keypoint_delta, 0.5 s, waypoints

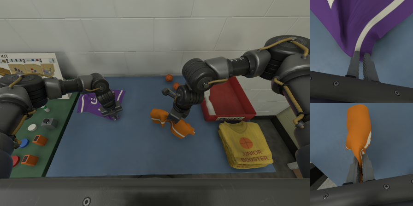R 79 539 299, -19 98 11, 47 -1 88, 6. L -246 696 391, 0 100 1, 90 0 43, 10. Base. Head 0 54. Camera 1510, 0 81 58, 100 0 0

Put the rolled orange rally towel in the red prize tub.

R640458584501497535530497519 L556502471500500508499500493 B500500500 E500500
